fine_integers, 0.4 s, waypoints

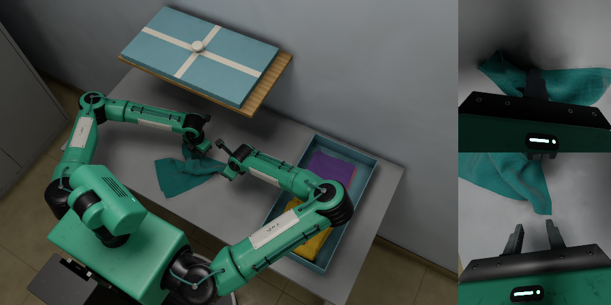R 504 -46 96, 8 41 -91, 100 -1 8, 41. L 541 123 13, -2 1 -100, -12 -99 -1, 0. Base. Camera -51 -509 1452, 39 32 -86, 52 -85 -8
50429,-4563,9649,-20146,-20231,-5195,4066,54092,12251,1350,-31290,1932,328,0,0,0,0

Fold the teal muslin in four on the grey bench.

50485,-4539,9657,-20145,-20248,-5221,4066,54092,12251,1550,-31282,1848,371,0,-37,29,0
